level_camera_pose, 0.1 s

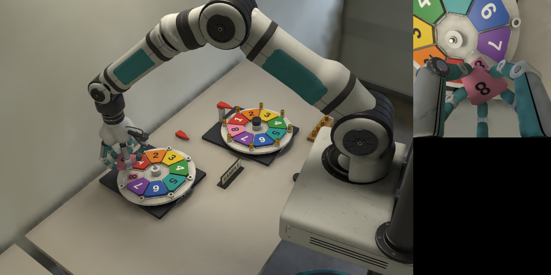R -304 792 888, 0 100 0, -100 0 -10, 60, tips 0 -38 147, 31 -11 146, 23 31 146, -22 31 146, -29 -10 146. Base. Camera 912, -5 63 77, 100 7 0
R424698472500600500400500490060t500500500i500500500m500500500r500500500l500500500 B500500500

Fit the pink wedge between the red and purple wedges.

R424699472500600500400500490045t500511496i486505494m496486496r504486496l516505493
